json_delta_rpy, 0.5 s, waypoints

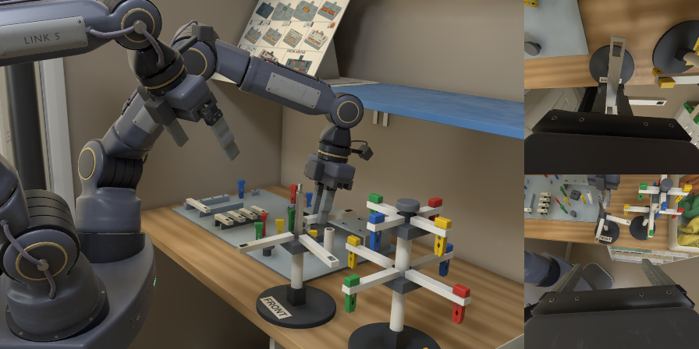R 308 -135 405, 38 41 -83, 73 -68 0, 110. L 514 109 200, -19 -9 -98, 46 -89 0, 17. Base. Camera 405 -973 597, -1 96 -28, 100 1 2

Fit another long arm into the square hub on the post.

{"right": {"position": {"x": -0.1, "y": 0.6, "z": 0.2}, "rotation": {"roll": -0.1, "pitch": 0.0, "yaw": 0.0}}, "left": {"position": {"x": 0.0, "y": 0.0, "z": -12.0}, "rotation": {"roll": 0.1, "pitch": -0.1, "yaw": -0.4}, "grip": 0.08}, "base": {"forward": 0.1, "left": -0.1, "turn_left": 0.0}}
